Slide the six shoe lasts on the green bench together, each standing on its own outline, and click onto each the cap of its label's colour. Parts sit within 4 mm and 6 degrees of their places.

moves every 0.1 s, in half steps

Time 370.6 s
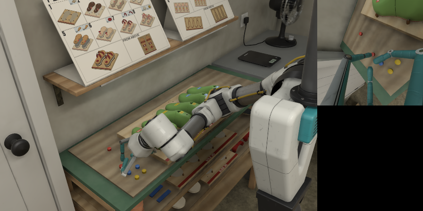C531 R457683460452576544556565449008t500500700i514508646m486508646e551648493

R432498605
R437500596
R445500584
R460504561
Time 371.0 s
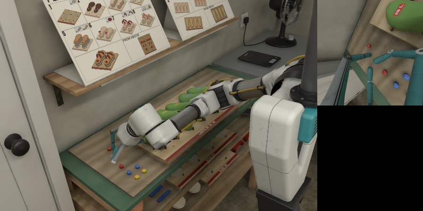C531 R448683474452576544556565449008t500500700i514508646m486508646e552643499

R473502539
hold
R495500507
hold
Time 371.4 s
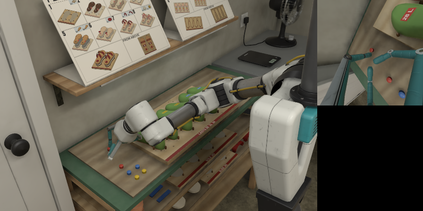C531 R444683480451575544556566449008t500500700i514508646m486508646e552642500

hold
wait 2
R497500503
R492504509
R489510518
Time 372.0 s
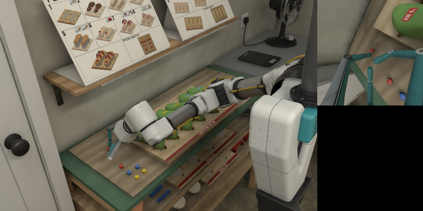C531 R443684481451575544556566450008t500500700i514508646m486508646e553642500

R485516523
R488524523
R490526519
R493526511
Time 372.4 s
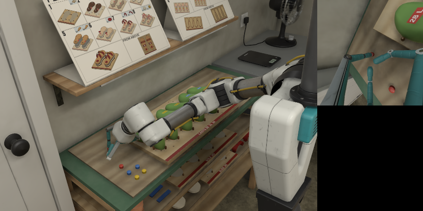C531 R442688484451575544556566449008t500500700i514508646m486508646e553642500

R495520504
R499514498
hold
R503506492
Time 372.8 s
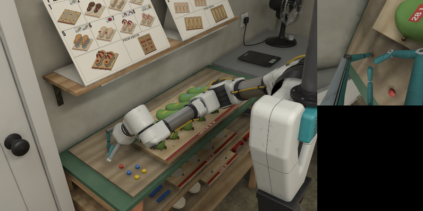C531 R441690485451575544556566450009t500499700i514508646m486508646e554643500

R508506485499500498500
R521504472497500497500
R534504460t500503499
R550502447t500505498
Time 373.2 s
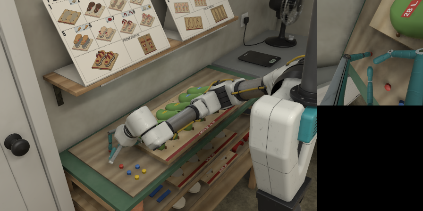C531 R445690481451576544556565449011t500496701i514508646m486508646e554644500

R560504441t500506498
R566504436t500506498
R566504436t500506498
R563504438t500506498
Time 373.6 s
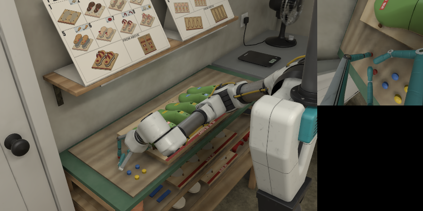C531 R453690473451576543556565449009t500499700i514508646m486508646e557647499

R557504446
R546504458t500505498
R532504470t500505498
R518506482
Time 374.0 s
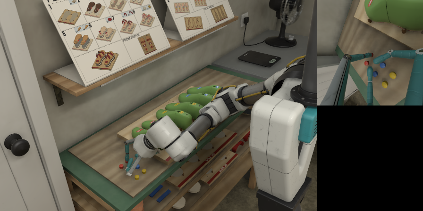C531 R461690466451576544556565449008t500500699i514508646m486508646e559650498

hold
R506504492
Rt500507498
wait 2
Rt500508497
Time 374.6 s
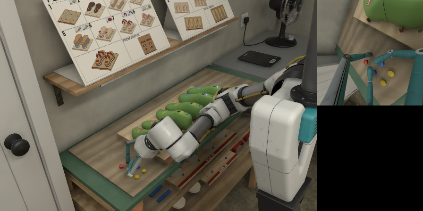C531 R462690465451576544556565449010t500498700i514508646m486508646e559650497

R502502496
R502496496t500509497
R502492496
R502484496496502498500
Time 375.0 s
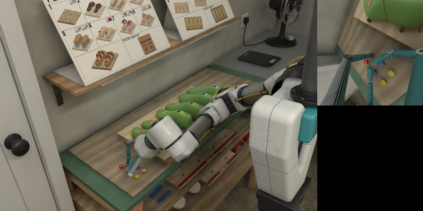C531 R462689465452576543556565449011t500504698i514508646m486508646e559650497

R500476497492506497500
R499468498483514496500t500501500
R496464498474520494500t500495502
R495466497467528492500t500494502
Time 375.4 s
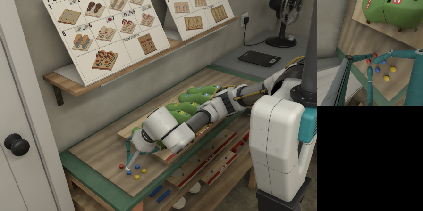C531 R462685465457581539554558438011t500504699i514508646m486508646e557650497

R493470498460534490500e476496487
R493472498457540487500t500498501e469476498
R493474498457544484500t500499500e465454511
R493472498459546483500e462438520
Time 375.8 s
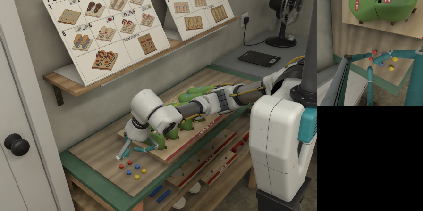C531 R462682464471592527541537417009t500500700i514508646m486508646e552647496

R493474498459546480500e464432523
R493472498461548478500e464426523
R492472499462548477500e467424523
R493474498466546476500e468420522
